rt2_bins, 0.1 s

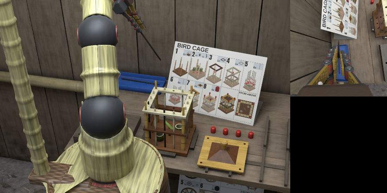R 811 90 379, 23 -41 -88, -95 11 -30, 5. Base. Camera -889 -359 1261, 79 20 -58, 22 -97 -4

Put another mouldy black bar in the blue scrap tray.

0 132 135 111 122 125 127 255 128 128 128
